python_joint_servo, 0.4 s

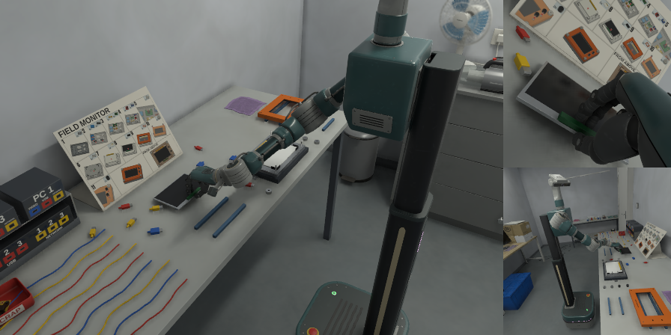R joints 43 -7 -88 60 -21 -67 96, 574 198 827, 42 0 -91, 91 0 42, 10, tips 15 34 124, 25 58 126, 6 60 125, -10 40 66, -21 39 59. Torso joints 802. Base. Camera -196 1072 1715, 43 -70 -57, -86 -51 -2
arm.servo_j([0.752, -0.122, -1.530, 1.046, -0.362, -1.177, 1.676])
arm.gripper.move(0.010)
arm.move_thumb(0.015, 0.034, 0.124)
arm.move_index(0.025, 0.058, 0.126)
arm.move_middle(0.006, 0.060, 0.125)
arm.move_ring(-0.010, 0.040, 0.066)
arm.move_little(-0.021, 0.039, 0.059)
torso.move(0.802)
base.move(0.000, 0.000, 0.000)

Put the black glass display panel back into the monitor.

arm.gripper.move(0.000)
arm.move_thumb(0.017, 0.049, 0.119)
arm.move_index(0.022, 0.048, 0.123)
arm.move_middle(0.006, 0.053, 0.122)
arm.move_ring(-0.010, 0.040, 0.064)
arm.move_little(-0.021, 0.039, 0.057)
